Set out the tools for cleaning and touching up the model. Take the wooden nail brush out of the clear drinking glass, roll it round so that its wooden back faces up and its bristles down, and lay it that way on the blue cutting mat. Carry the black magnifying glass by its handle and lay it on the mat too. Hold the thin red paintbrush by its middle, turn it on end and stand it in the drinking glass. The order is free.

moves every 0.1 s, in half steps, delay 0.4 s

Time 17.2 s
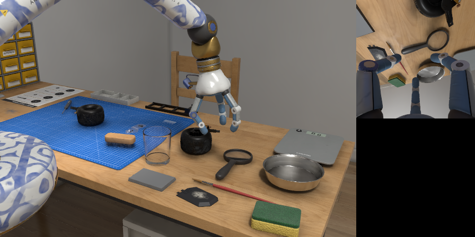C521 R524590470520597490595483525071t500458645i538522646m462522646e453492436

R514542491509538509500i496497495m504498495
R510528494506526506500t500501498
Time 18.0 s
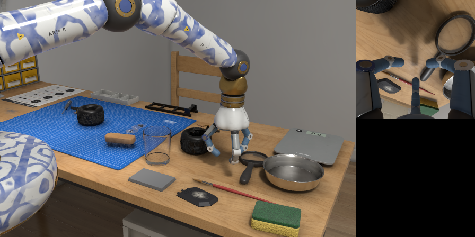C521 R531612467500600500591500458048t500466634i527515632m473516632e465514433

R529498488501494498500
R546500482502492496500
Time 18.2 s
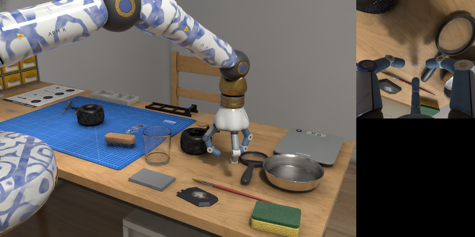C521 R531612467500600500591500458046t500468634i526515632m473516632e465513433

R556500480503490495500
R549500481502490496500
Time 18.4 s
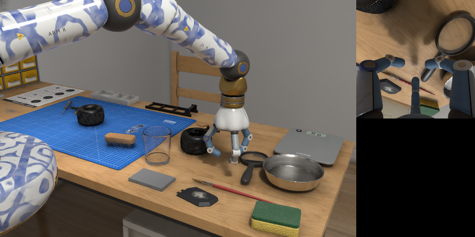C521 R531612467500600500591500458045t500468634i525515632m474515632e466513433

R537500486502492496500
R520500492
